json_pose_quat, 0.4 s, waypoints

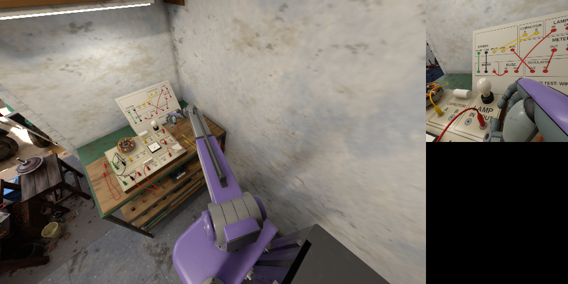R 804 -149 958, 0 74 -67, 100 0 0, 6, tips 18 30 104, 18 66 105, 6 36 87, -9 31 78, -18 33 70. Base. Head -42 50. Camera 14 118 1673, 48 -43 -76, -67 -74 0
{"arm": {"position": [0.804, -0.149, 0.958], "rotation": [0.286, -0.647, -0.646, -0.287], "gripper": 0.006, "thumb": [0.018, 0.030, 0.104], "index": [0.018, 0.066, 0.105], "middle": [0.006, 0.036, 0.087], "ring": [-0.009, 0.031, 0.078], "little": [-0.018, 0.033, 0.070]}, "base": [0.000, 0.000, 0.000], "head": [-0.734, 0.866]}

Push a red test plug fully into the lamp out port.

{"arm": {"position": [0.809, -0.122, 0.944], "rotation": [0.287, -0.647, -0.646, -0.286], "thumb": [0.017, 0.031, 0.104], "index": [0.018, 0.065, 0.104]}}
